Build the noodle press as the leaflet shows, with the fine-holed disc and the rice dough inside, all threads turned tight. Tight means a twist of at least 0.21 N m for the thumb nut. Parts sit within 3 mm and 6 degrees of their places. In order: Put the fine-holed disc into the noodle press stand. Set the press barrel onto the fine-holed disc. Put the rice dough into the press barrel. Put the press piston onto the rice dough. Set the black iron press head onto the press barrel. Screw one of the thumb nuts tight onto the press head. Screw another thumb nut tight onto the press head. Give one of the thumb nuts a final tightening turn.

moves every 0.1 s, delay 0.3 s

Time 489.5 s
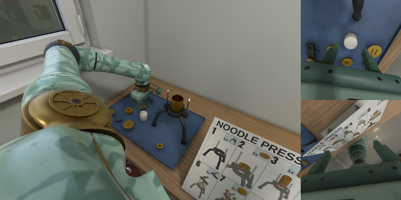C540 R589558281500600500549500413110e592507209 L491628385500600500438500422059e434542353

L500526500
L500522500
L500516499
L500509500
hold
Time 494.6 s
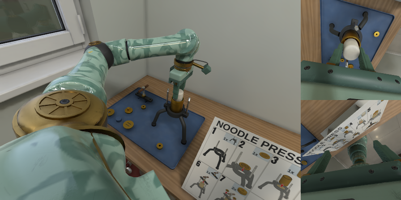C540 R589558281500600500549500413110e592506209 L531595370500600500437500422039e459546360

L500499500500500500513
hold
hold
hold
L499498499
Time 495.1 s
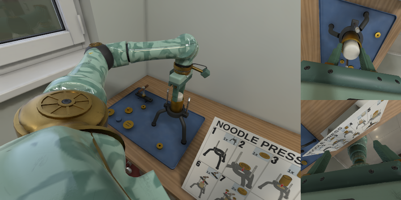C540 R589558281500600500549500413110e592506209 L531597370500600500437500422052e459546361

L496490501
L491484506
L480490516501500501500
L468503525501500502500
L462515530501500502500
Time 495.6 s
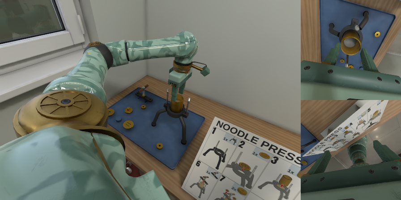C540 R589558281500600500549500413110e592506209 L529594371500600500437500422052e457545360

L461522530501500502500
L462525529
L462526529502500501500
L462526529502500502500
L462525527
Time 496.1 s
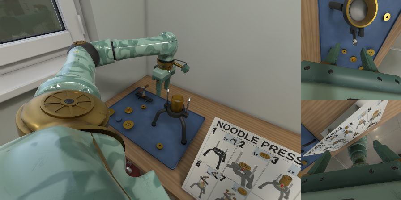C540 R589558281500600500549500413110e592506209 L511601386497600501437499422052e445544358

L460526524502500501500
L458527520502500501500
L456527512502500502500
L455527504
L458526497502500501500
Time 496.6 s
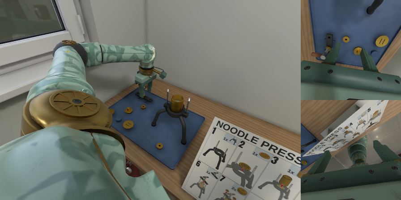C540 R589558281500600500549500413110e592506209 L490616400495600503437499422052e438543355

L463524494
L475521495501500501500
L487516497
L495509499
hold
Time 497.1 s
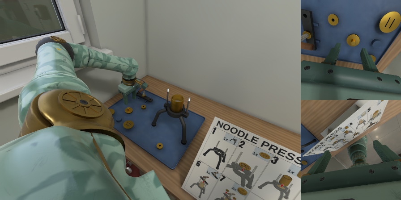C539 R589558281500600500549500413110e592507209 L470630400492600506437500422052e431539351

hold
L500499499
L500501499
L501506500
L501513500
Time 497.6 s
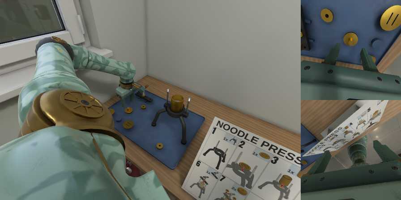C540 R589558281500600500549500413110e592506209 L469632400492600506437500422052e431539351

L500518500
L499521500
L499517501
L500512500
L500506500
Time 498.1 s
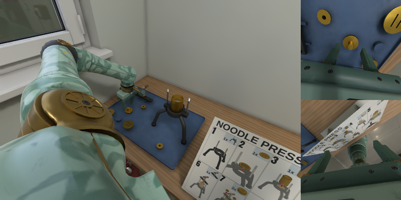C540 R589558281500600500549500413110e592506209 L469640400492600506437499422052e434542353

hold
hold
L499499500500500500460
L499499500500500500460
L500500499500500500460
L500500499500500500483
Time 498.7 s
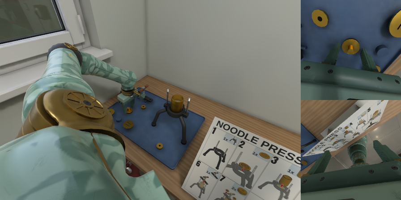C540 R589558281500600500549500413110e592506209 L469643400492600506437500422052e435544353

L500498499
L500490500
L500478500
L503465497
L506456494
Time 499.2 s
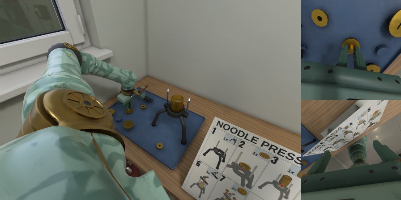C540 R589558281500600500549500413110e592506209 L469643400492600506437499422015e434543353

L512454490
L519455485
L526460478
L531466474e498500499
L535472472
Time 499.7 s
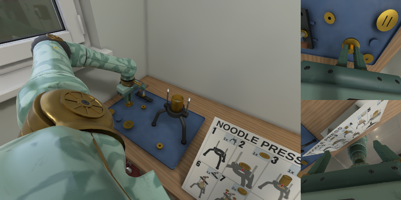C540 R589558281500600500549500413110e592506209 L472623397492599506437500422015e428535349

L537475470
L537476469
L537476470
L538475470
L538475471
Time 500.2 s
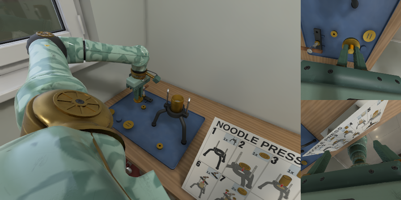C540 R589558281500600500549500413110e592507209 L489607383492599506437500422015e430536350

L540474473
L541474478
L543473487
L544475497
L542485506
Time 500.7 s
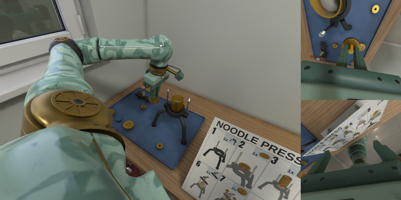C540 R589558281500600500549500413110e592507209 L509594368492599506437499422015e444543357

L535497511
L521507509
L508512504
L501510501
hold
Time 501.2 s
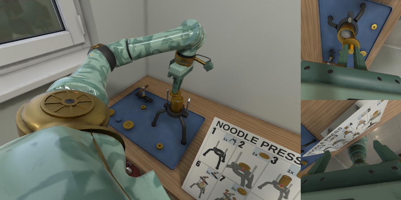C540 R589558281500600500549500413110e592507209 L529587369491599505437499422015e464549361

hold
hold
L499505500
L499511501
L499513501
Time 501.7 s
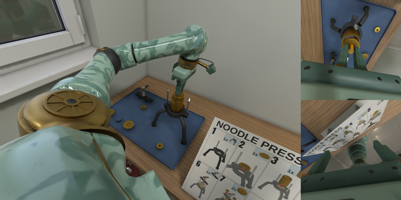C540 R589558281500600500549500413110e592507209 L531590370492599506437499422015e464550361

L500512500
L500512499
L500512499
L499511499
L499509500
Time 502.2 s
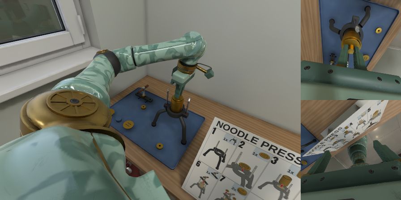C540 R589558281500600500549500413110e592507209 L530596370492599505437499422015e463553360

L500505499
L500501499
hold
hold
L499500500500500500510
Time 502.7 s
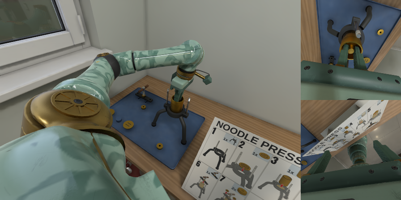C540 R589558281500600500549500413110e592507209 L530601370492599506437499422015e463554360

L500500500500500500505
hold
hold
hold
hold
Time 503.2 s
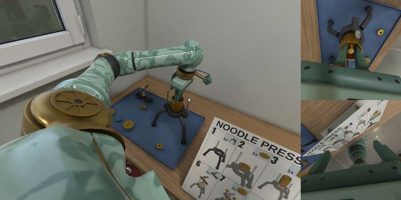C540 R589558281500600500549500413110e592507209 L531601370492599506437499422020e463554360

L499494500
L500483501500499499500
L501474509501494499500
L504470521502487498500
L503480534502479496500
L497500543503472494500
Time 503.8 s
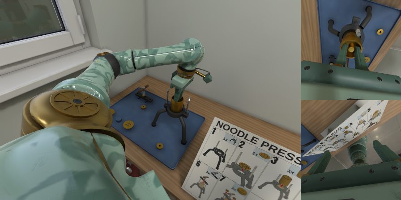C540 R589558281500600500549500413110e592507209 L531597371493600506438500421020e464552360

L486515547504468493500
L474520545504467492500
L465519540504467492500
L460517537503468492500
L458517535502469492500
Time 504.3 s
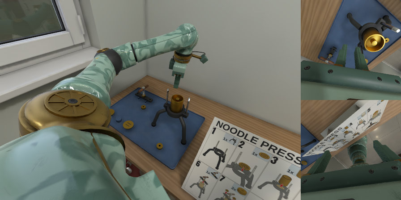C540 R589558281500600500549500413110e592507209 L528594391498600508480507402020e461551360

L458517534502470492500
L459517533502471492500
L459517533501471492500
L460517532500471492500
L464518529500474492500
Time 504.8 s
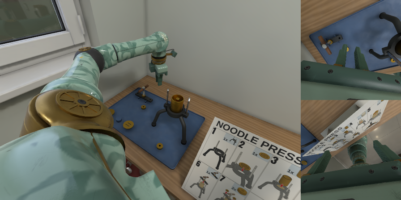C540 R589558281500600500549500413110e592507209 L508604410506599512538509408020e447548358

L471518523500479493500
L481516514500487496500
L490512507500493498500
hold
hold
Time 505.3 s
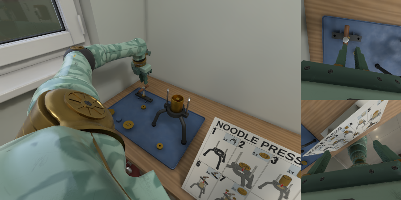C540 R589558281500600500549500413110e592507209 L490614425513598516576500435020e444548357

hold
hold
L502509501500500500518
L504518503
L505523504
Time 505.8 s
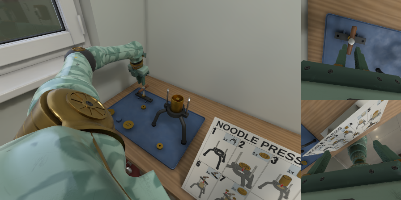C540 R589558281500600500549500413110e592507209 L489616427513598516578500437020e444549357

L504523504
L503520504
L502516503
L502509501
hold
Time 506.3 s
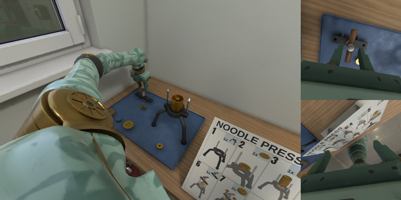C540 R589558281500600500549500413110e592507209 L491627429514598516578499437038e450555358

hold
hold
L499499500500499500462
hold
L500499499500500500500
hold
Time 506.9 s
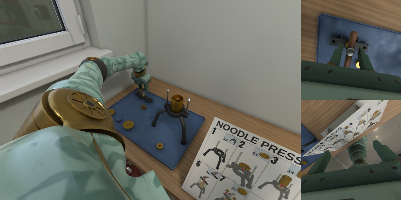C540 R589558281500600500549500413110e592507209 L491630429513598516578500438034e452557358

L500497499
L502489498
L506479496
L514469491
L522463485
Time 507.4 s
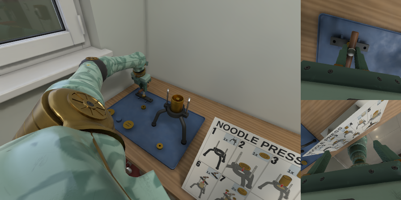C540 R589558281500600500549500413110e592507209 L491629429513598516578500438019e451556358

L529461481
L534463478
L536466476
L536467475e507493503
L534466473
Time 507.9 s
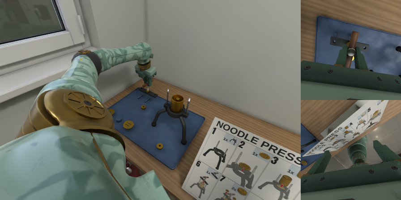C540 R589558281500600500549500413110e592507209 L502612422513598516578500438019e448550358

L532465471
L528466468
L526465465
L521466463
L518466461
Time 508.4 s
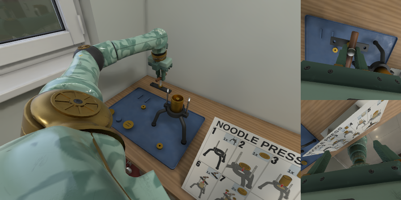C540 R589558281500600500549500413110e592507209 L519595408513598517578500438019e452547359

L516466459
L515467459
L514470460
L513475463
L510486471
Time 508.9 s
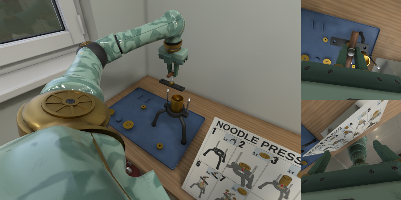C540 R589558281500600500549500413110e592507209 L528578388513598517578500438019e455544360

L506495481
L503499490
L501499496500500499500
hold
hold
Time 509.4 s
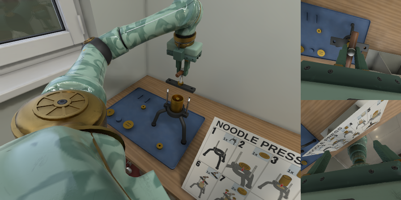C540 R589558281500600500549500413110e592507209 L533570374513598516578500438019e458542361

hold
hold
L495503493500501500500
L491507488
L493512490
L497515496
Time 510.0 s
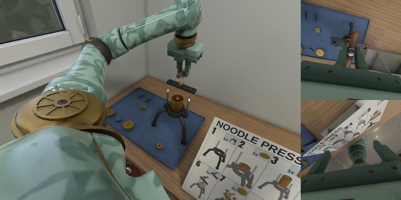C540 R589558281500600500549500413110e592507209 L533570373514598516578500438019e457542360

L499516499
L500514500
L499513500
L499511499
L499511499
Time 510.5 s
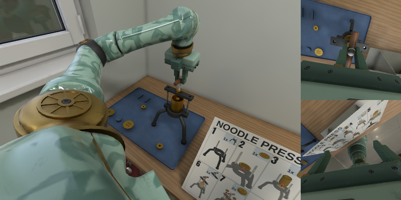C540 R589558281500600500549500413110e592507209 L531578370514598516578500437019e453544360

hold
hold
hold
L499499501499499500500
L500493500
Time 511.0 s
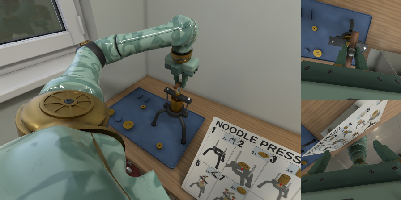C539 R589558281500600500549500413110e592507209 L531580370514597517578500437021e453544360

L500493499
hold
L500498498500499500500
L500500499
L501503499
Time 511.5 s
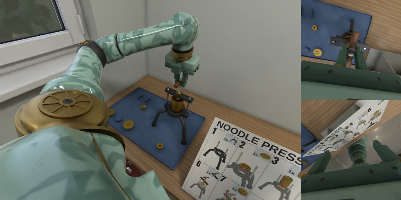C540 R589558281500600500549500413110e592506208 L531579369513598516578500438019e454544359

L501505499
L501507499
L501508499
L501509499
hold
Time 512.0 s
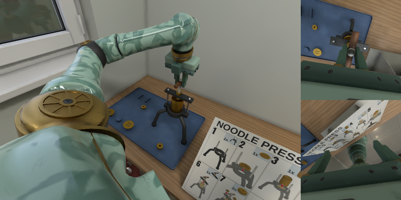C539 R589558281500600500549500413110e592507209 L531580370514598517579499438019e454544360

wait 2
L501500499
L501493498
L502484498
L501477498
L501477499
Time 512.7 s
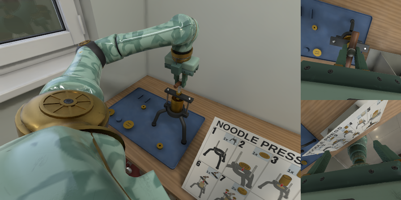C540 R589558281500600500549500413110e592507209 L531580370513598517579500439019e454544360

L502480503
L504488508
L505495511
L503499507
hold
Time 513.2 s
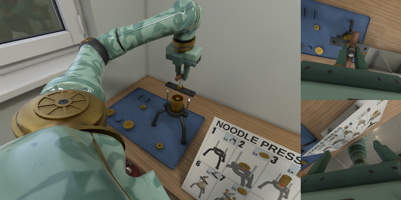C540 R589558281500600500549500413110e592507209 L532570371513598516579500438019e457542361

L499498499
hold
hold
hold
L495504494499501498500
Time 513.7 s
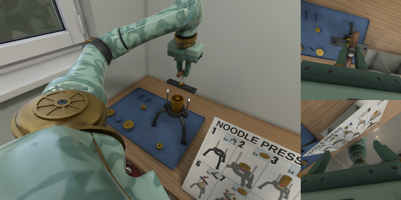C540 R589558281500600500549500413110e592507209 L533570373513598516579500438019e458542361

L490510490498502497500
L491514492498502498500
L496515497
L500516499
L500515500
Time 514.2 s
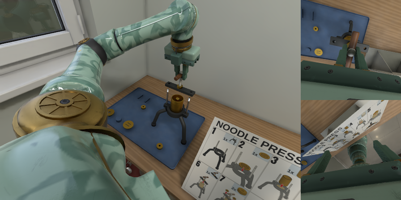C540 R589558281500600500549500413110e592507209 L530574371516598514577496437019e453543360

L499515500
L499512500
L499507499
hold
hold
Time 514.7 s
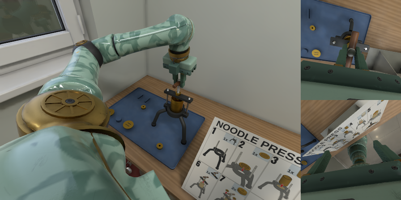C540 R589558281500600500549500413110e592507209 L530582371516598513577496437019e451544359

hold
L500501500499500500523
hold
L499501499500500500500
hold
L500497499
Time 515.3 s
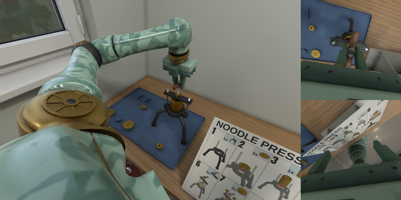C539 R589558281500600500549500413110e592507209 L530583371517598513577496437036e450544359

L500488500
L500476500
L499462500499499500500
L495457503499496500500
L483481513496487500500
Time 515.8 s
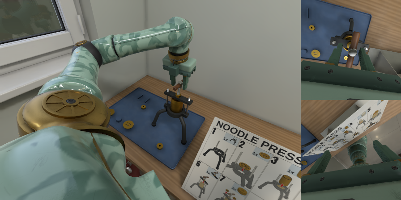C540 R589558281500600500549500413110e592507209 L530580371517598514577496437042e451544359

L471512524494477501500
L465530529493472501500
L465534529493472501500
L466535528494472501500
L466535528495472502500
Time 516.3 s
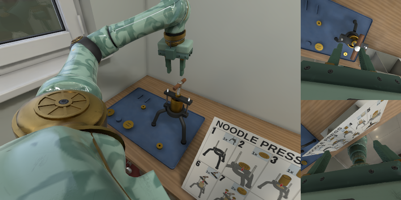C539 R589558281500600500549500413110e592507209 L522572378513599511590493457042e446541358

L465535528495472502500
L466535528495472502500
L465536528496472503500
L467535527497473503500
L473538522497477503500
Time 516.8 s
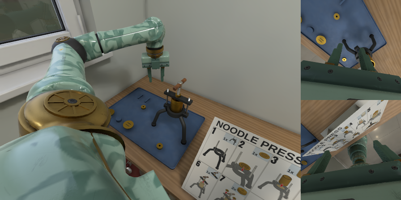C540 R589558281500600500549500413110e592507209 L504592393506600504599494509042e438540355

L480542517498483502500
L489544509500491501500
L496545503
L501544499
L501542499
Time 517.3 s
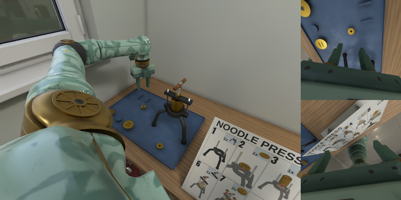C540 R589558281500600500549500413110e592507209 L490613405500600499588500548042e440544356

L501534499
L501524499
L501512499
hold
hold
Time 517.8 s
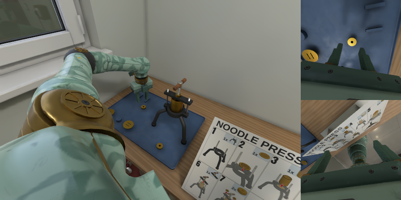C540 R589558281500600500549500413110e592507209 L490634406500600499587500549042e445550357

L501505500
L502513500
L503518500
L502520500
L501517499
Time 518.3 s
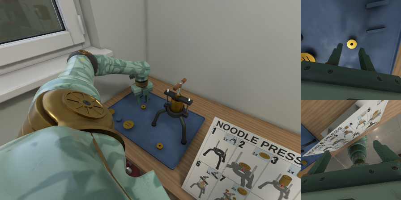C539 R589558281500600500549500413110e592507209 L490638406500600500587500549042e446552357

L500512499
L500506500
hold
hold
hold
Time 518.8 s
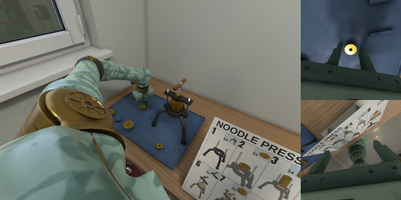C540 R589558281500600500549500413110e592507209 L491646406500600500587500549042e449556357

L499499500500500500460
L499499500500500500460
L500499500500500500465
hold
L500493499
L500483499
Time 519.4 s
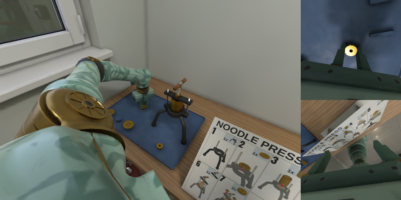C540 R589558281500600500549500413110e592507209 L491646406500600500587500549027e450556357

L500469499
L501456498
L504448496
L508446492
L514449487
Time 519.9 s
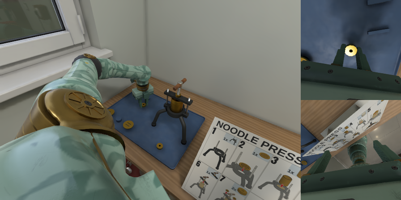C540 R589558281500600500549500413110e592507209 L491637406500600500587500549027e445551357

L520451482499501500500
L524454478
L528457475499502500500
L530459473
L531460472499502501500
